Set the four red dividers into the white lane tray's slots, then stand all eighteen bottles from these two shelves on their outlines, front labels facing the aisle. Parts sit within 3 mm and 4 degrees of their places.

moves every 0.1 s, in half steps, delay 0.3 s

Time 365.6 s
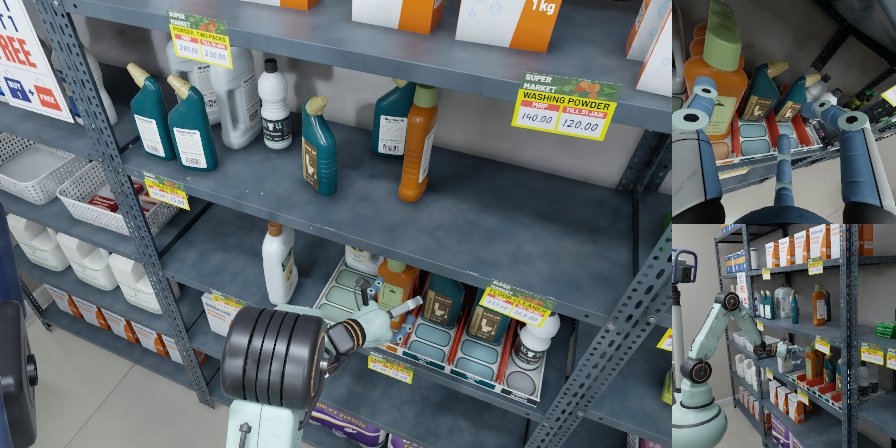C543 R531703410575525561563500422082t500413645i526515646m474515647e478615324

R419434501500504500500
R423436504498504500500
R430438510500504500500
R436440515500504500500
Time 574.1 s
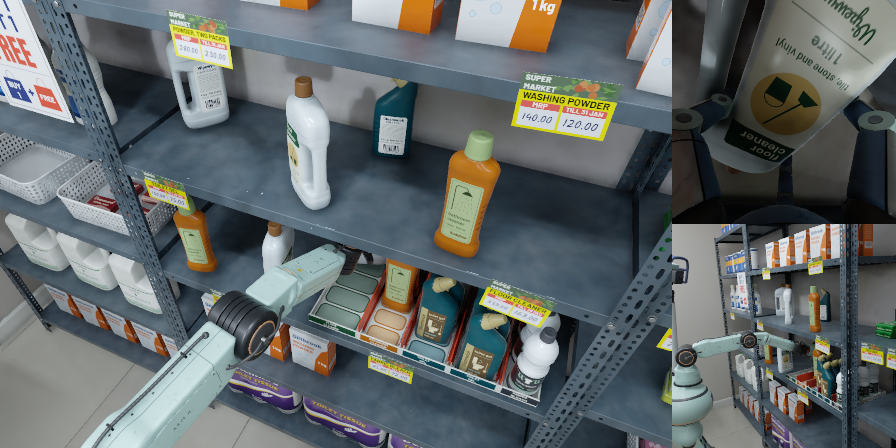C543 R514728507520533592402508518103t500438646i548532647m450531646e453683382

hold
R495496493506500501500
R494492485514500500500
R494486477518502500500
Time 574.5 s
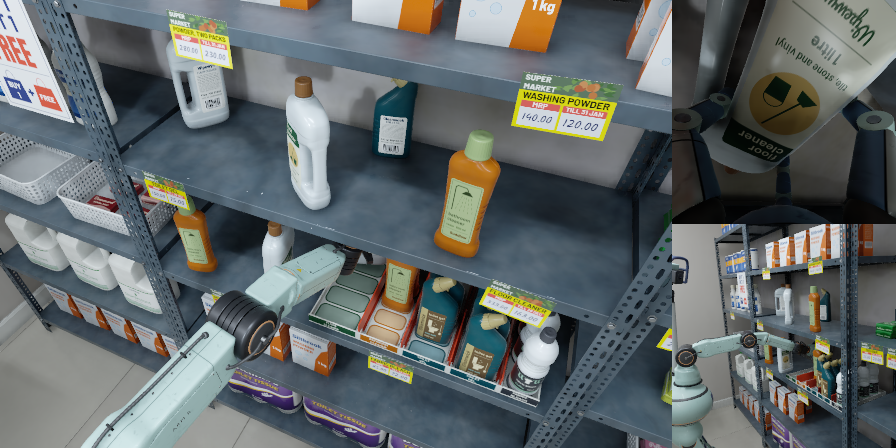C543 R514728507520533592402508518103t500436646i547531647m449528646e453682382

R497482475518504500500m506499501
R496480479518508498500m510498502
R498480482518512498500i494487500m512496502
R496484483514514498500i491488499m509489501
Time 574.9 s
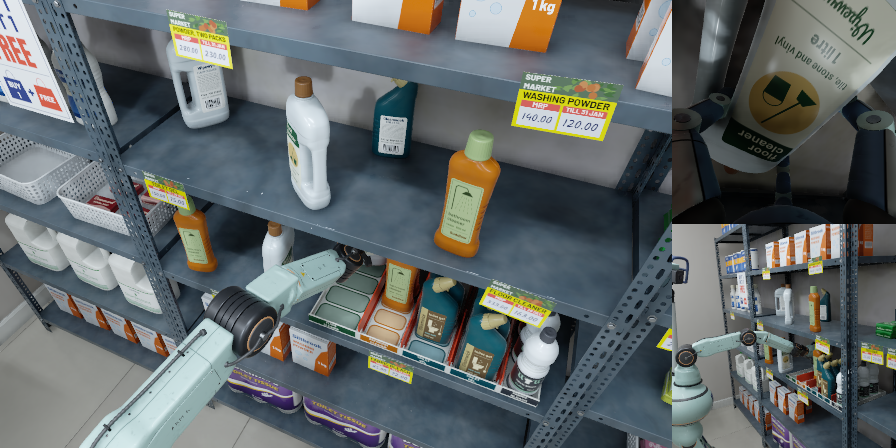C543 R513728504520526595402506519103t500436646i547531647m449528646e453677381

R498488486513516495500m502482500
R498492486513516495500t500517499i489489499m498482499
R496496485512518497500
R495496487513518495500
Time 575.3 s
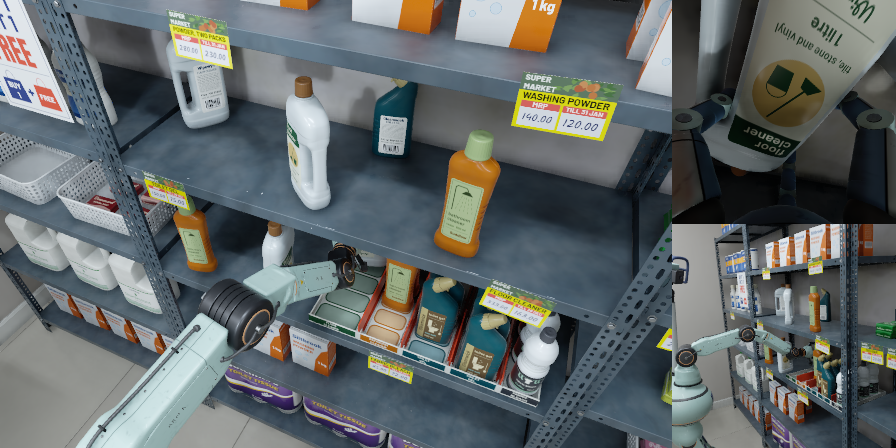C543 R512725501527513595404503527099t500438646i550529647m459533647e451672380

R493496487513516495500
R492498485513516495500
R490498483513514493500
R492498483513510493500
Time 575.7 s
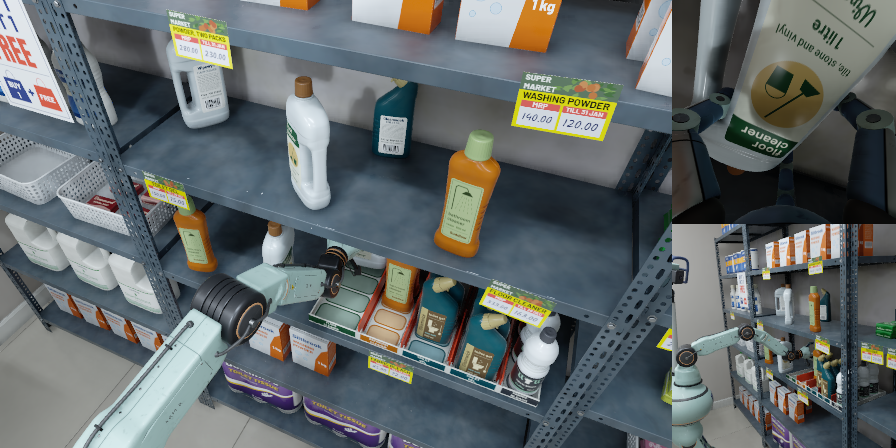C543 R512724498538505592407501538099t500436645i547528647m456530647e448671382

R494498485511504493500
hold
hold
R498494500
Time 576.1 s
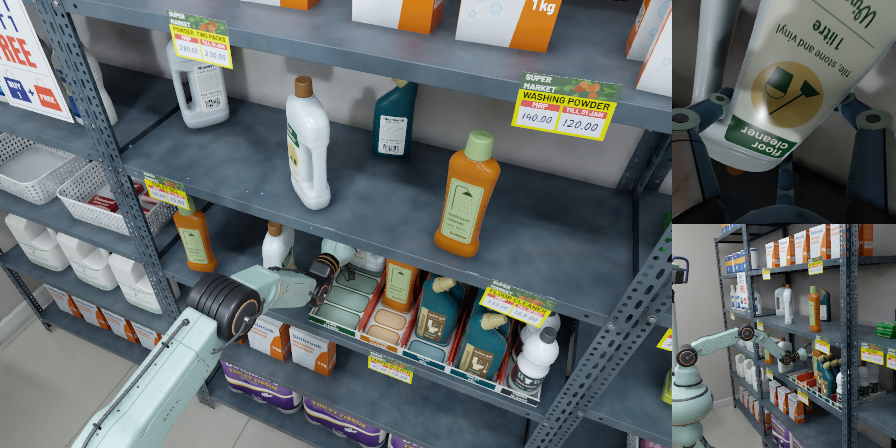C543 R510724494548493587412500548098t500436645i547528647m456529647e446672384

hold
hold
hold
hold
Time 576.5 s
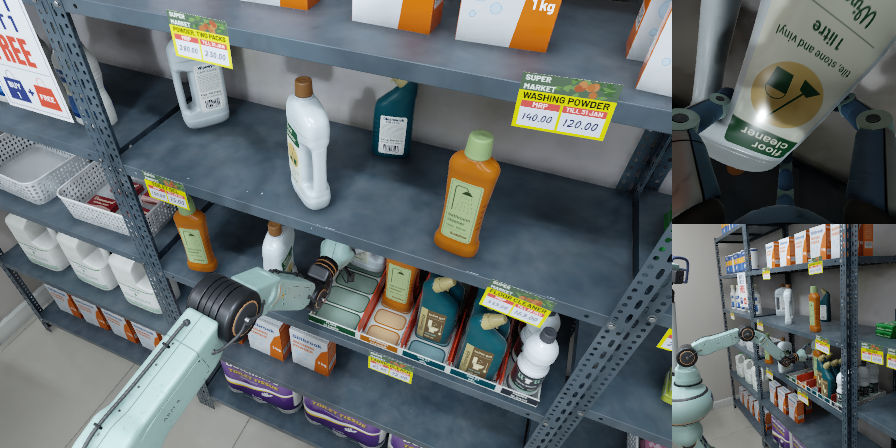C543 R510725494548490587413500549098t500436645i547528647m456529647e446673384

hold
R498494498500502496500
hold
R498494498498500498500
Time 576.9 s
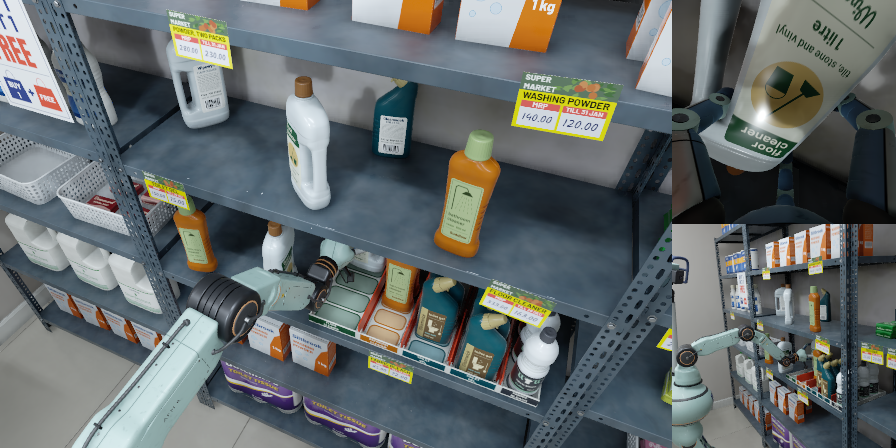C543 R510725494548490587413500548098t500436645i547528647m456529647e446673384

hold
hold
hold
R498494498498496500500
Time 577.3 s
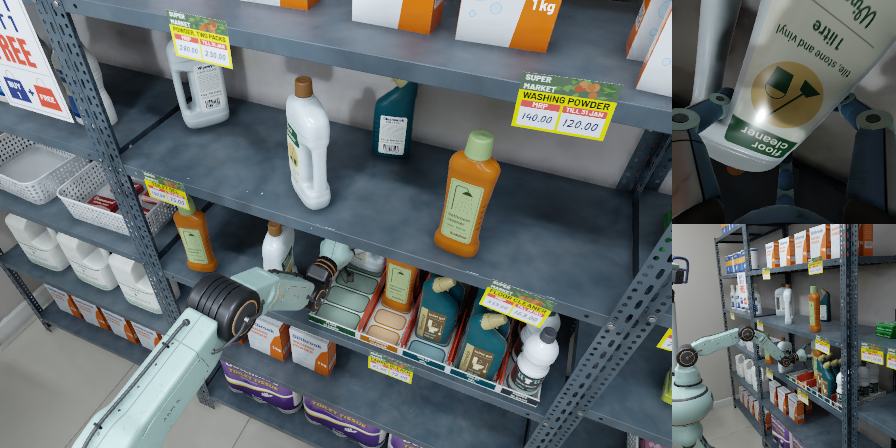C543 R509725494549490587413500549098t500436645i547528647m456529647e445672384

R498494496498492502500
R498498496498492504500
R500502496
R500498498498498500500
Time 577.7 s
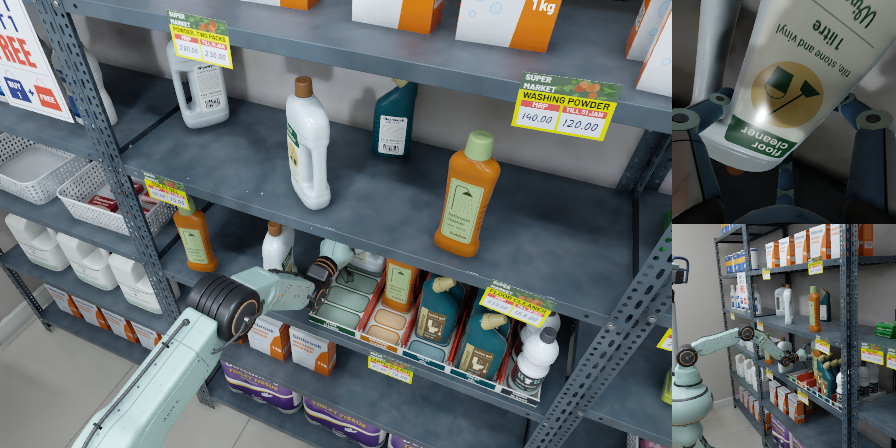C543 R509724493548491587412500548098t500436645i547528647m456529647e446672384

hold
hold
hold
hold
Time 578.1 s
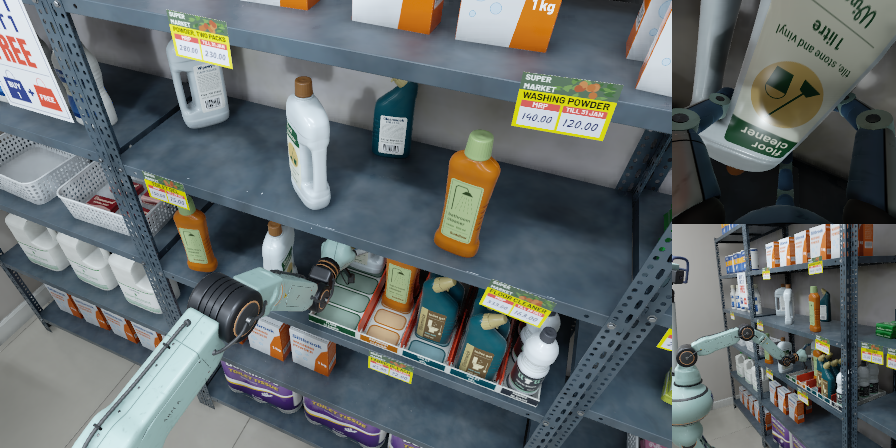C543 R509725493545493589410498545098t500436645i547528647m456529647e447671383

hold
hold
R500498500
hold
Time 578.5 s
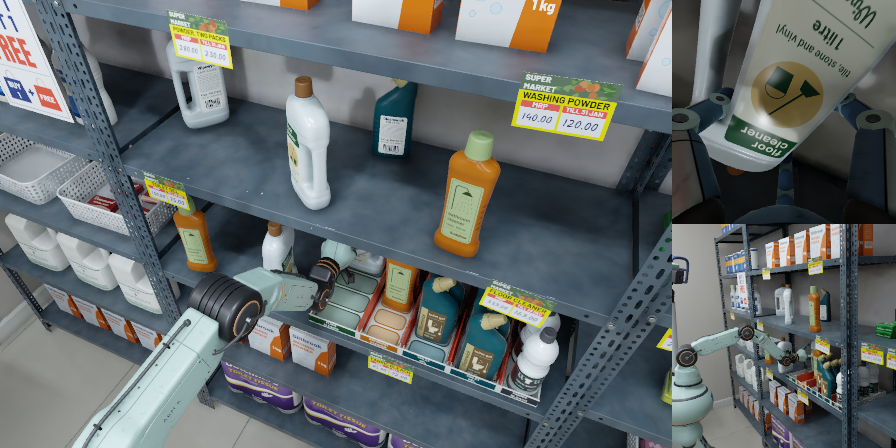C543 R509725493544494589410498544098t500436645i547528647m456529647e447671383

R498498498
R498496498
hold
hold
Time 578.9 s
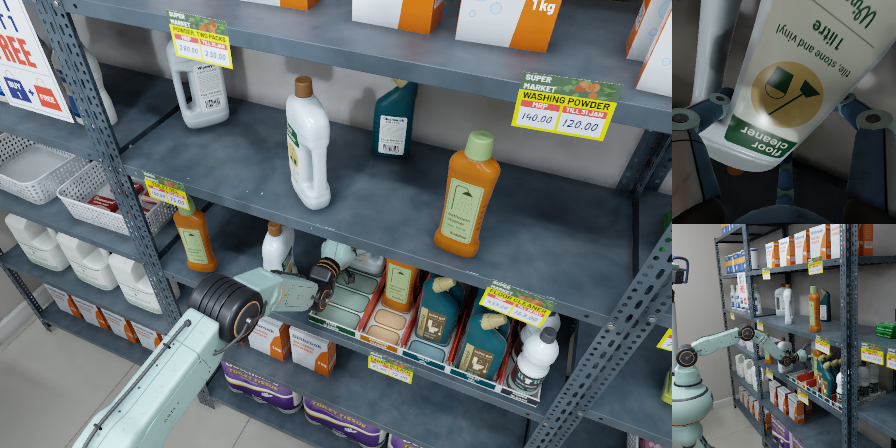C543 R509726493544494589410498544098t500436645i547528647m456529647e447671383

hold
hold
hold
R498502498500500500500t500510501i496495500m499499500
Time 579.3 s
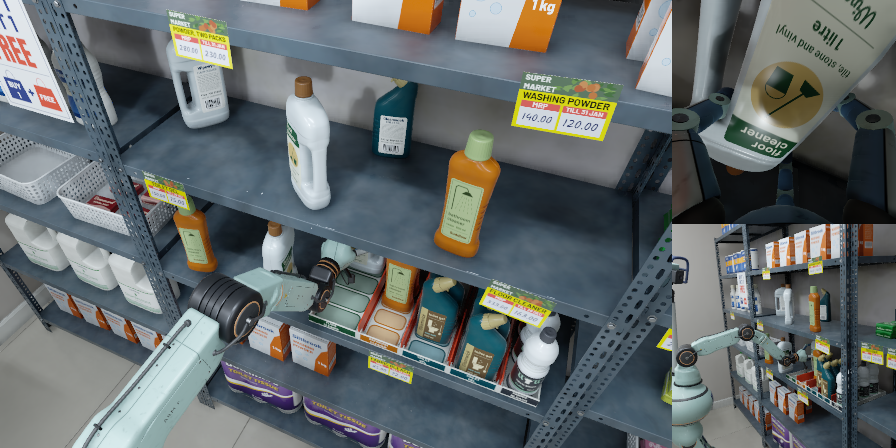C543 R509726493544493589410498544098t500436645i547528647m456529647e447671383

R498506500t500501500i500500501m501500500
Rt500498500i502501500m498501500
R496504502t500496500i504501500m496501500
Rt500493500i511505499m487505500
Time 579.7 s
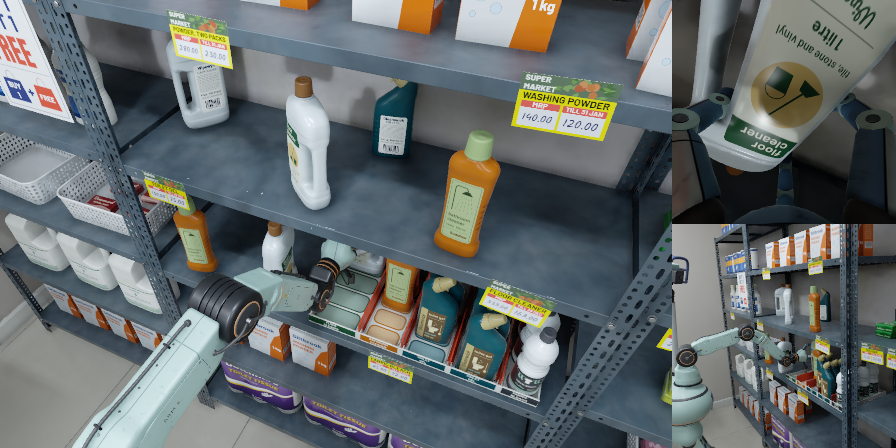C543 R509726493545493589410498544099t500435645i546529647m455529647e447672383

R498504500t500490500i514506499m484506499
Rt500494501m488504499
Rt500498501i506502500
Rt500501501m498500500
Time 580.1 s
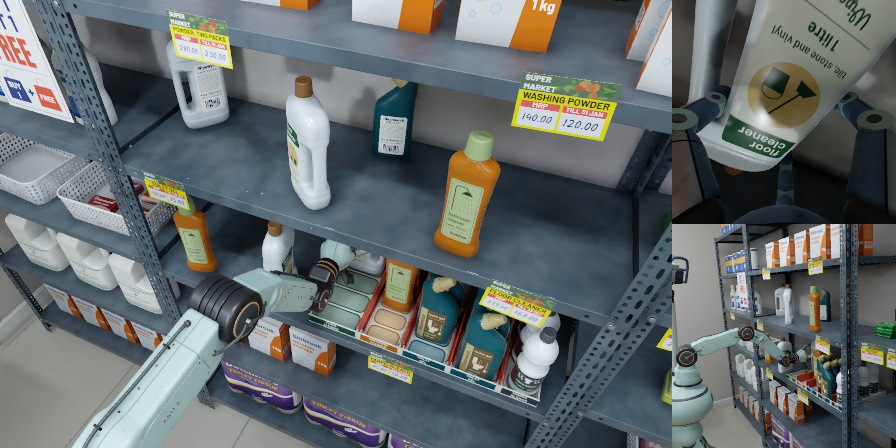C543 R509726493544493589410498544109t500430645i550531647m451532647e447672383

R502500500t500502500
R498500502
Rt500501500
Rt500501500
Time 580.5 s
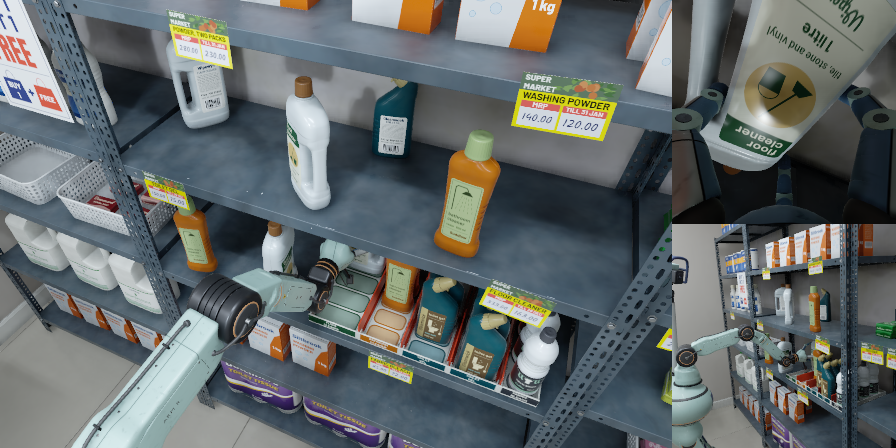C543 R508727493544493589410498544127t500427646i562536647m439536647e447672384

Rt500502500
hold
hold
Rt500502501
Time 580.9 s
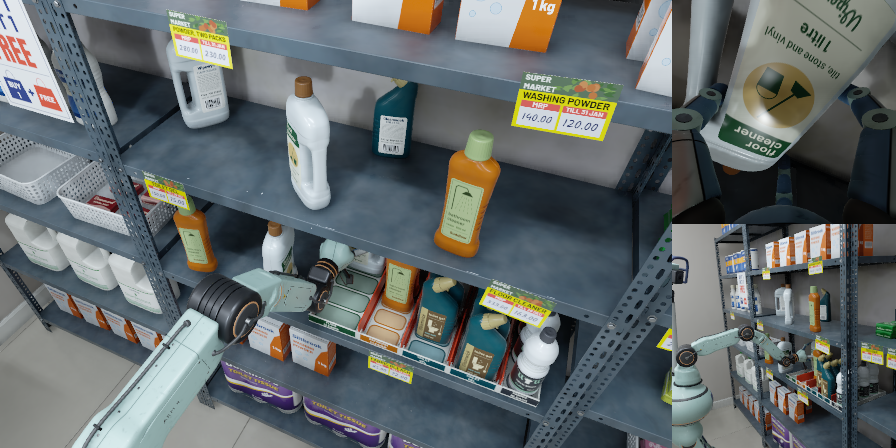C543 R508727493545494589410498545127t500428646i562535647m439536647e447672384

hold
R498500502
hold
R500500502
Rt500503501
hold
Rt500504500
R500500500
R502500500
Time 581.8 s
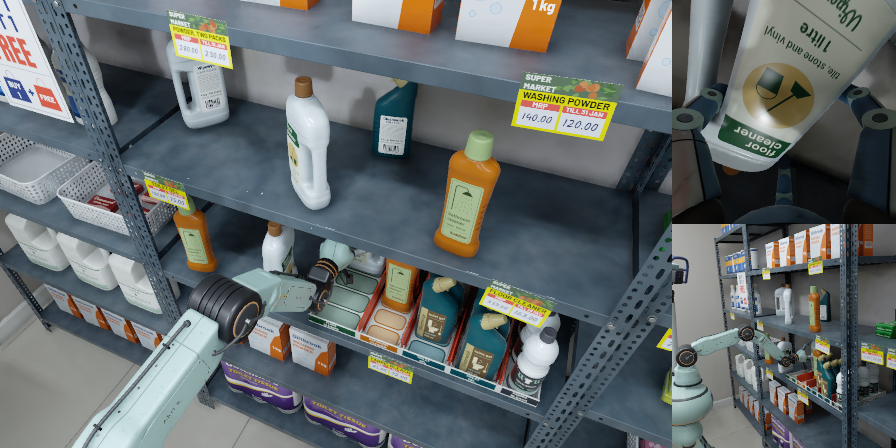C543 R508727494545494589411498545126t500429647i562535647m439536647e446672384

R502500500
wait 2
R502500500
R504500498
hold
Rt500501501
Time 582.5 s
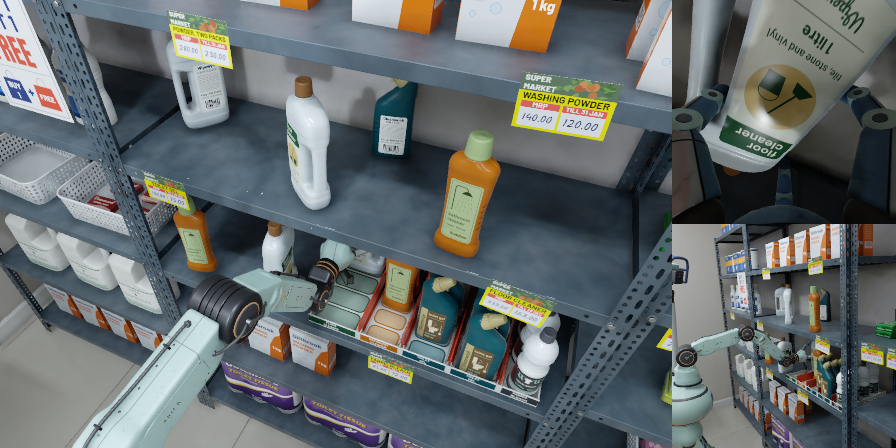C543 R509727493545493589410498545125t500430646i562535647m439536647e447672384

Rt500499501
Rt500499500
R498500498t500498500
R495500487t500499499
R490500477
R487500470
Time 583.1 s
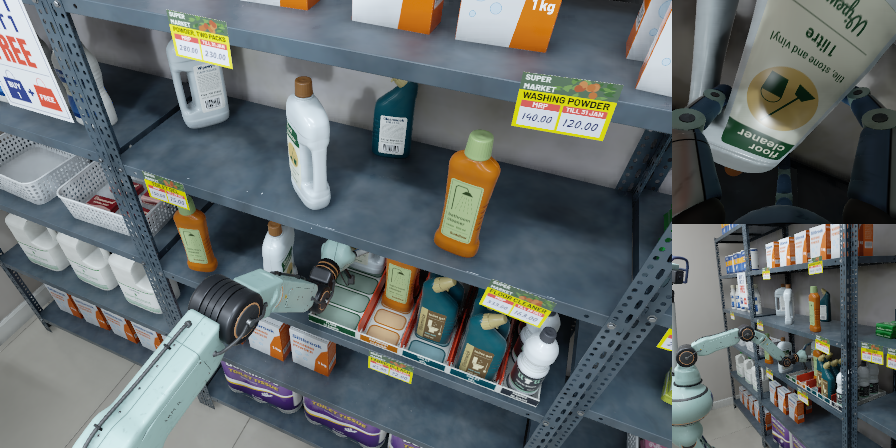C543 R509727493544494589410498544125t500431647i562535647m439536647e447673383

R485498468
R485500468
R487500472
R492502483
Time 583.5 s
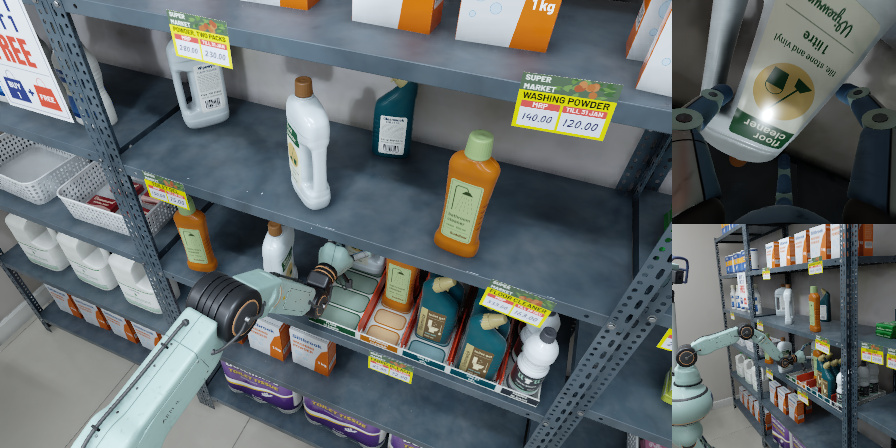C543 R507727489544494589410498544125t500430646i562535647m439536647e447669382

hold
R500500500
hold
Rt500494500i505503500m495503500
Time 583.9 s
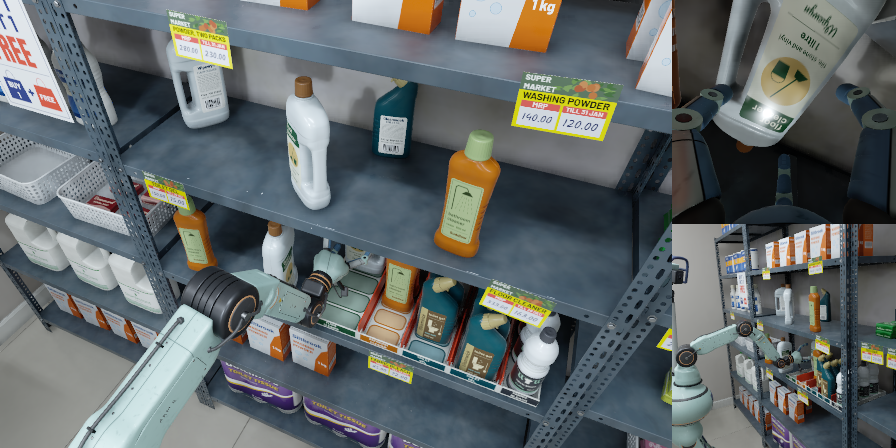C543 R504727483544494589410498544125t500430646i562535647m439536647e446664381

R502500498503498506500t500490501i509506500m490505500
R505500494507498513500
R507502491508498519500t500494500
R509502489509496525500i501500500
R511502487511496529500
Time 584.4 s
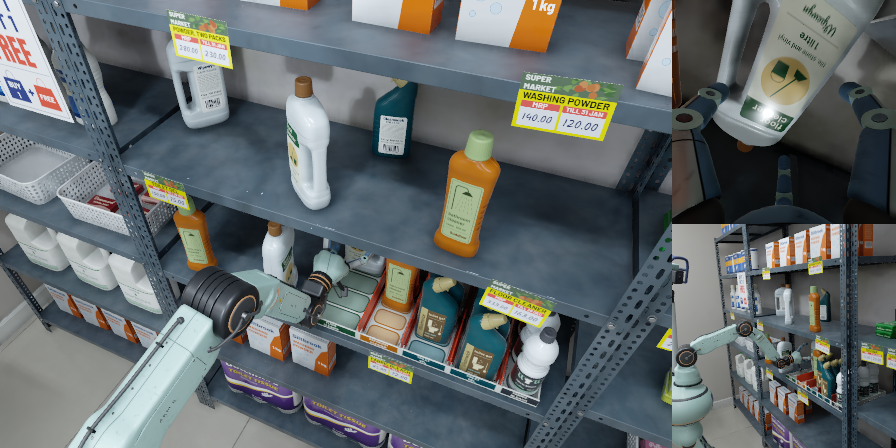C543 R505727483544493590410496544137t500424647i566538647m434539647e447664381

R512502485513496532500
R512502485513496532500
R512502485513496532500
R515502490513496532500
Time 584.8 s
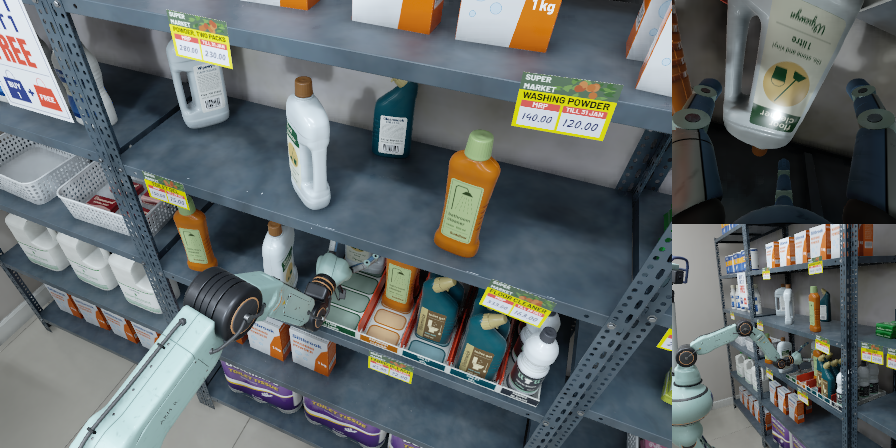C543 R506727480543495590412476541142t500418647i571541647m429541647e448663379

R519502492513496532500
R519502494511496531500
R519502492511496529500
R521502492511498529500
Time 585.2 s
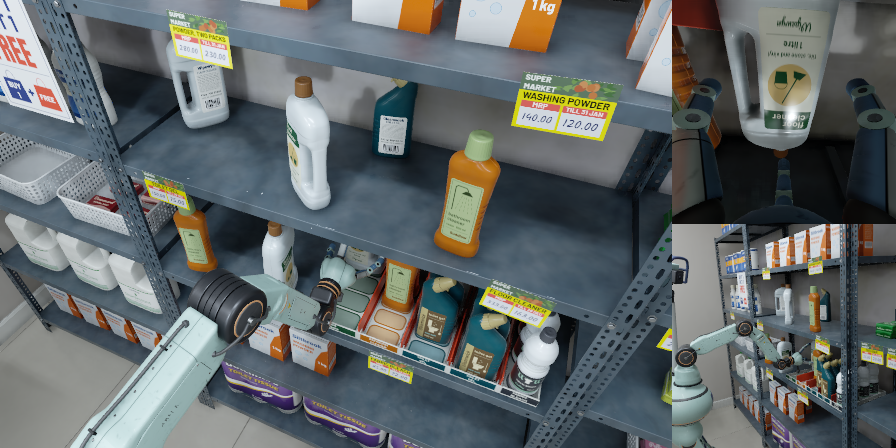C543 R509728477542496591420452535142t500418647i571541647m429541647e451663378

R519502494509498529500
R516502498508498523500
R516502500506498517500
R520504504503498510500
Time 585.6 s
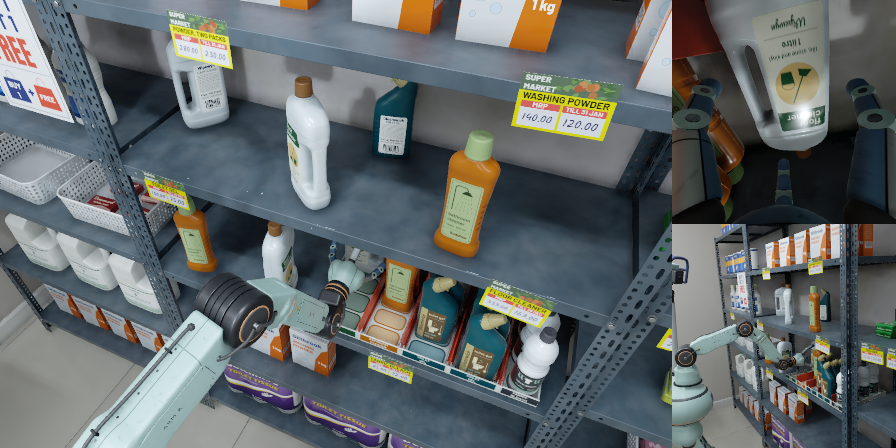C543 R513728476540498592431434529142t500418647i571541647m429541647e453663376

R521504510
hold
R504500502
hold
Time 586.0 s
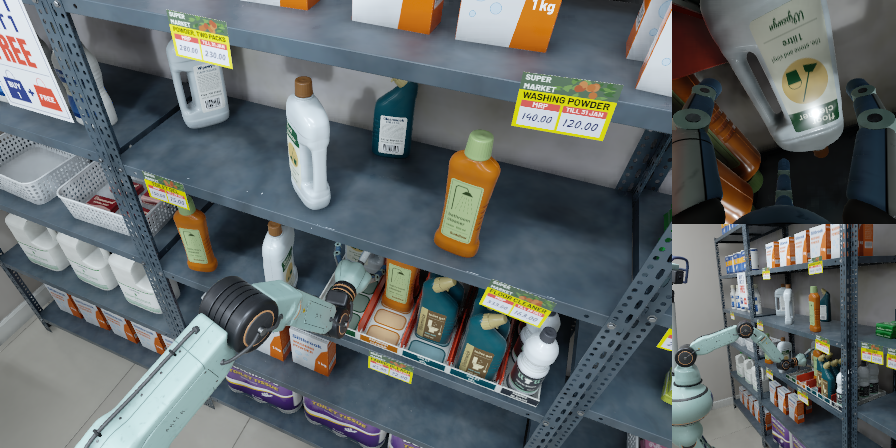C543 R517729476539499592443422524142t500418647i571541647m429541647e455665375

R500500500
hold
hold
hold
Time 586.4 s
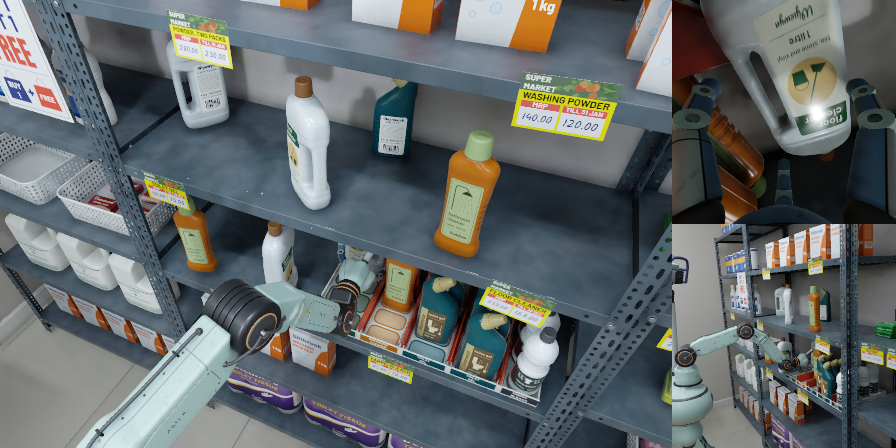C543 R519729477539500592443422524142t500418647i571541647m429541647e456666375

R500500496500506500500
R499500492502512500500
R499500492500512500500
R501500494500510500500
R504500496
R506500499
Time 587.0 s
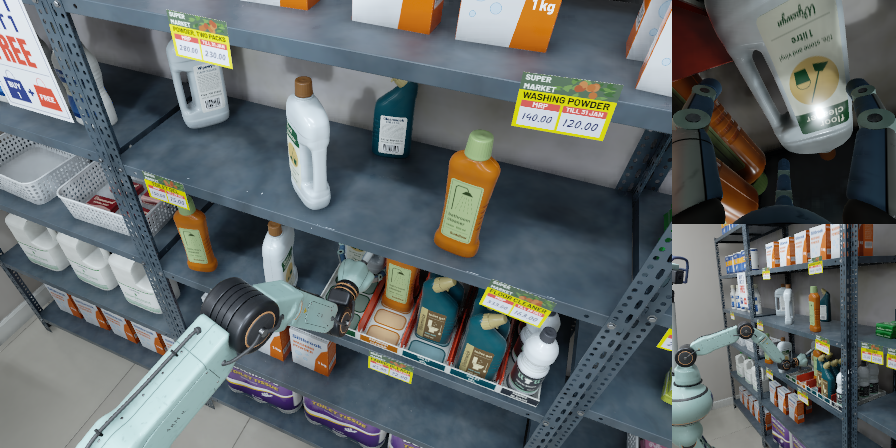C543 R519729476541499591443421525142t500418647i571541647m429541647e455665376

R506500499
R506500499
hold
Rt500499500
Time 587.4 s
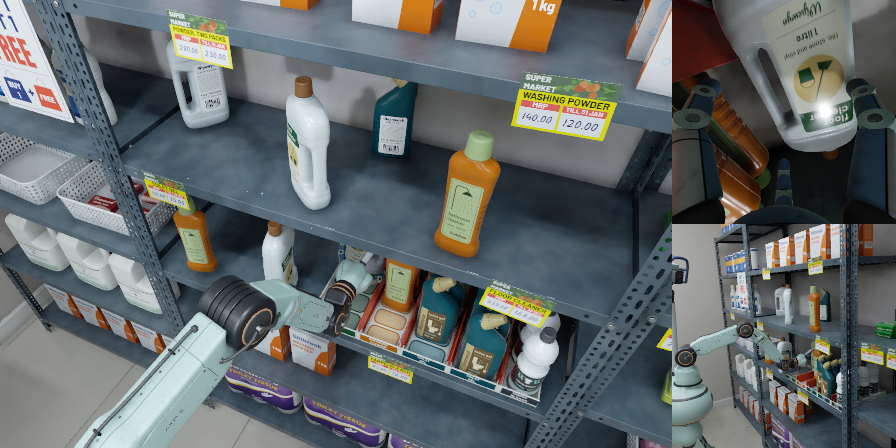C543 R520729475546499589445421528142t500418647i571541647m429541647e454665376

hold
hold
hold
hold
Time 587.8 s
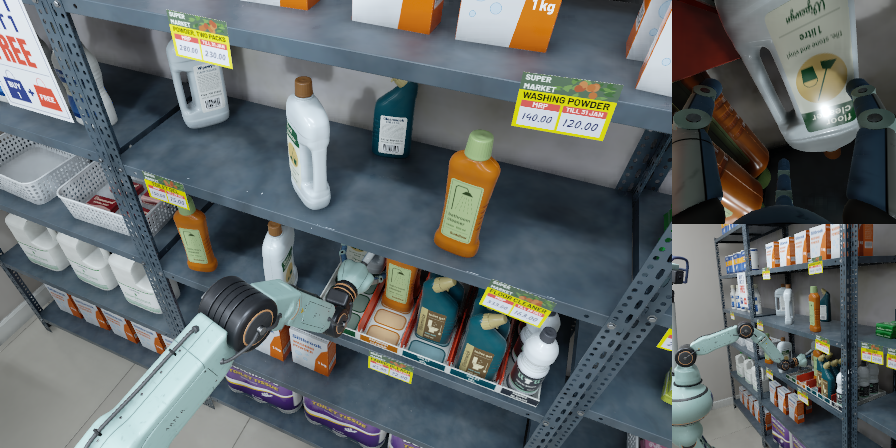C543 R521729475546499589445421528142t500418647i571541647m429541647e455665376

hold
R477496491t500505500i496498500m505498500
R456492481
R449490472502500502500i496498500m504498500
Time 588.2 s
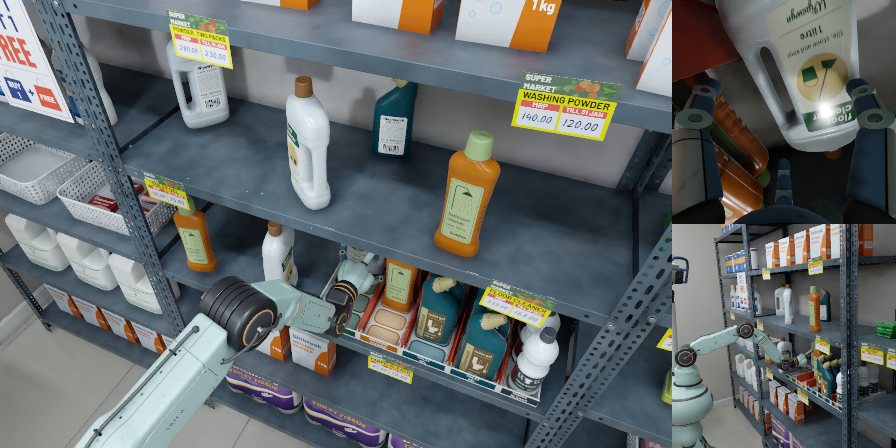C543 R521729475546499589445421528142t500418647i571541647m429541647e455665376

R453494467504500504500t500503500i497498500m503498500
R467498470505500511500t500503500i497498500m503498500
R483500476508500517500t500503500
R490500479514502524500i497498501m503498501
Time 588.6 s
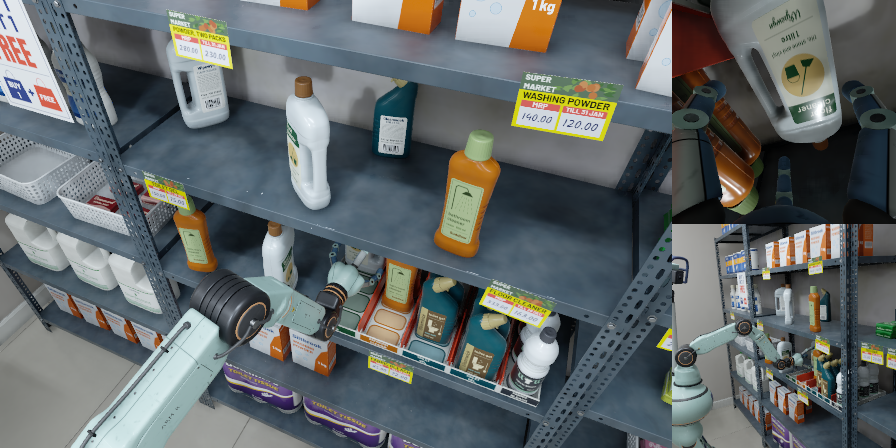C543 R514728472546499589445421528139t500422647i567539647m434539647e452659375

R495500475517504530500t500510502i485492503m514492503
R499500474517504532500t500502501i496498501m504497501
R503500474517502532500t500509501i487493501m513492501
R507500475519502532500t500496498i508504497m492504497
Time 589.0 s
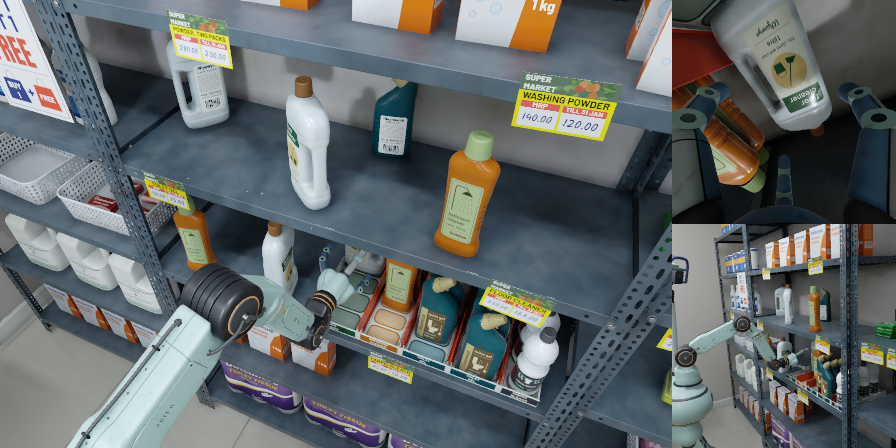C543 R508728465547499588456413523130t500426647i563536647m437537647e450655374

R507500477519504532500m492505498
R507502477519504530500
R509500475519504530500
R511502475519504532500t500499500i502501500
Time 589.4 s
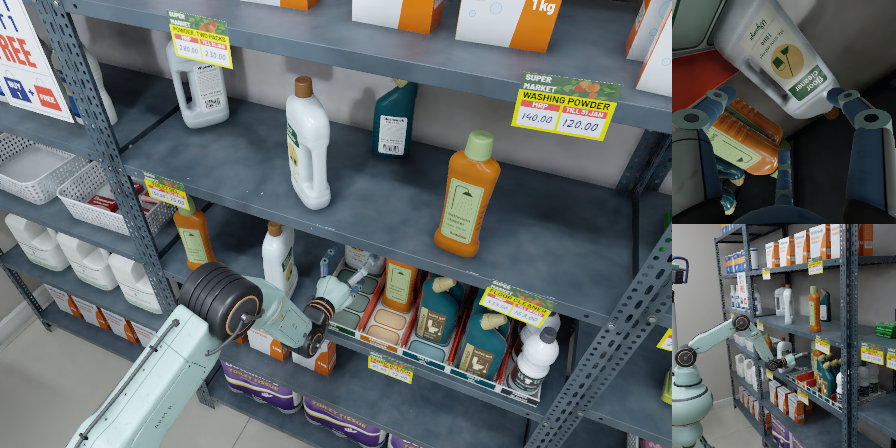C543 R508728459549499587480403511110t500433648i553531649m447530649e450653373

R511500475519506530500
R511500475519506530500
R511502475519504530500
R511502477521504530500
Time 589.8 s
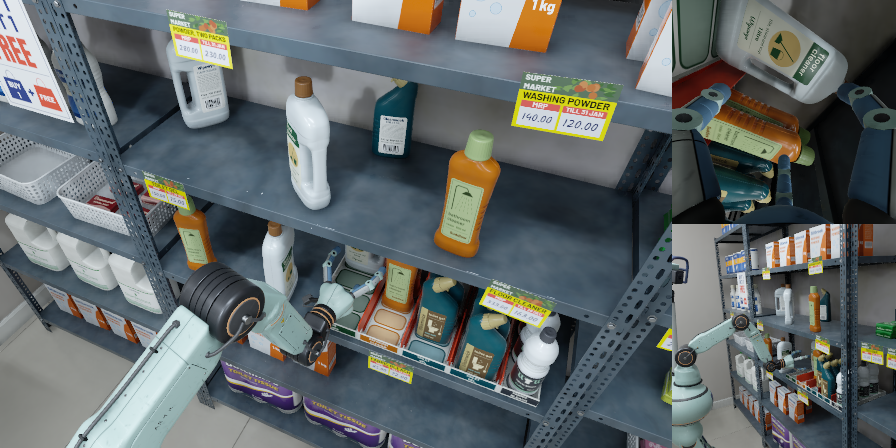C543 R510728454552500585505400497129t500427646i563536646m437536647e451651371

R511502475521504530500
R511500475521504530500
R511500475521504528500
R511502475521504528500
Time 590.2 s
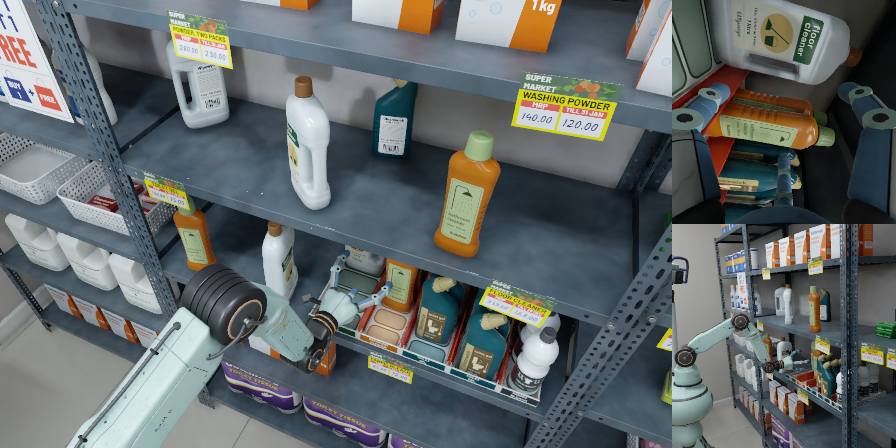C543 R512728448556500583527406481130t500427647i564536647m437536647e452650370

R513502477521504528500
R513502477521506528500
R511502477521506528500
R511502477521504528500
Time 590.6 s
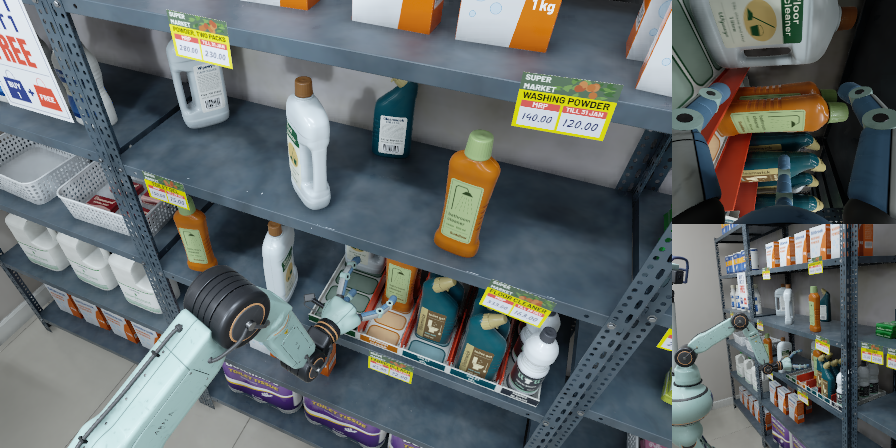C543 R515728443558499581547419466130t500427647i564536647m437536647e454650368

R513500477523504529500
R512500479523504529500
R512502481521504528500
R512502483521504528500
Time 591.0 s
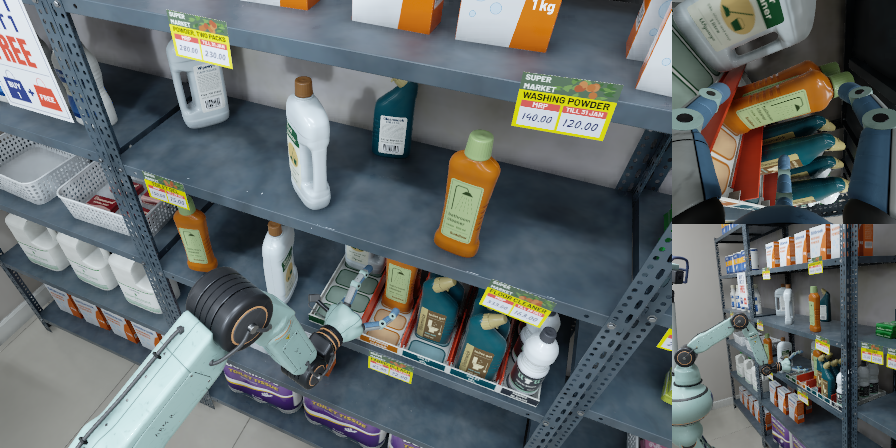C543 R517729437561500579562438452130t500427647i564536647m437536647e455649366

R512500485523504529500
R513500489523504527500
R515500492523502527500
R514502498523502527500
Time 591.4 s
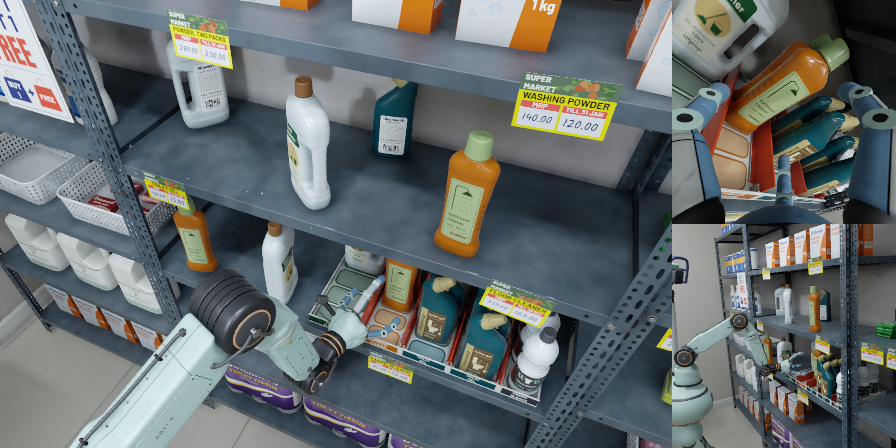C543 R520729433563500577572462441130t500427647i564536647m437536647e457648364

R514502504521502524500
R511500507516502518500
R510500505511502513500
hold
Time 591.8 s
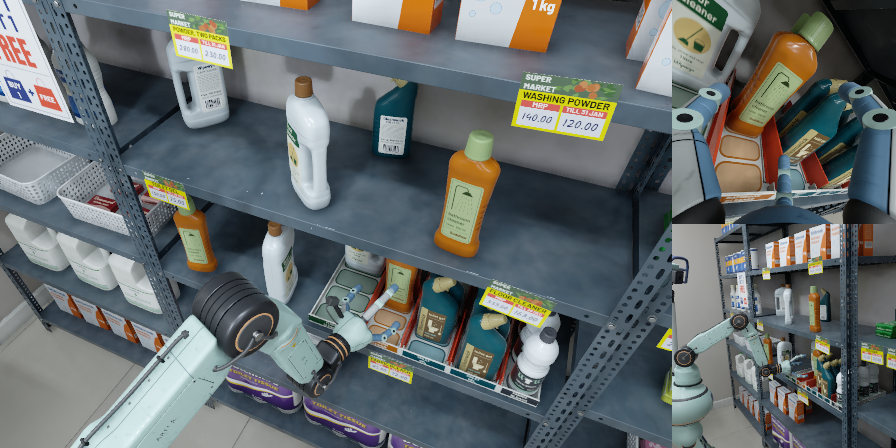C543 R523729431565500576575489435130t500427647i564536647m437536647e458649364

hold
R500500500500500500500
hold
hold
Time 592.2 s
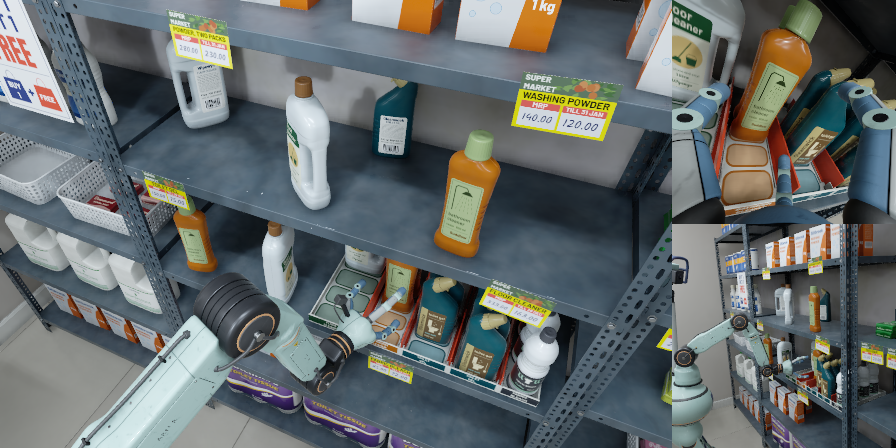C543 R525729432566500575575503434130t500427647i564536647m437536647e458650364

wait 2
R508500515
R519500532
R527500545
R531500550
R531500546
R530500541
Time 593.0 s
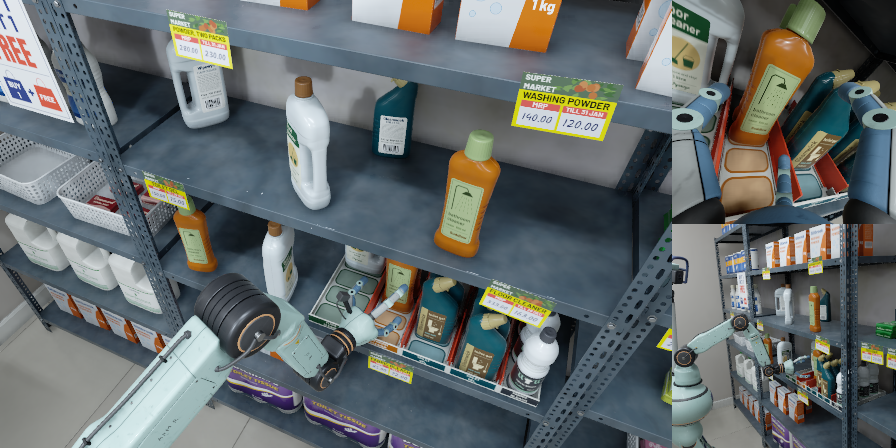C543 R527729436566500575575503434130t500427647i564536647m437536647e458651365

R530500537
R528500535
R523500529
R520500522
